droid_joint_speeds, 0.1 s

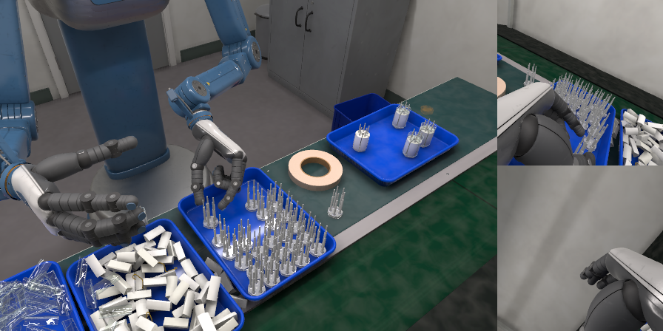R joints 9 14 9 103 86 -41 29, 784 -242 314, 34 93 12, 94 -35 7, 136, tips 21 -15 175, 30 148 177, 6 149 178, -18 150 173, -40 147 146. L joints 14 15 -49 109 -25 -63 119, 703 -60 72, 53 -61 -58, -76 -65 0, 17, tips 21 -40 176, 22 -94 178, 9 -62 105, -14 -57 93, -31 -55 84. Torso joints 405. Camera 1256 -335 725, -62 42 -67, 56 83 0

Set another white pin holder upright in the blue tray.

[0.00, 0.00, 0.00, 0.00, 0.01, 0.00, -0.01, 0.00, 0.000, 0.000, 0.000, 0.000, 0.000, 0.000, 0.000, 0.000, 0.000, 0.000, 0.000, 0.000, 0.000, 0.000, 0.000, 0.08, 0.04, 0.00, 0.20, 0.13, -0.20, -0.09, 0.78, 0.000, 0.035, 0.000, 0.001, -0.034, 0.000, 0.000, 0.000, 0.000, 0.000, 0.000, 0.000, 0.000, 0.000, 0.000, 0.004]
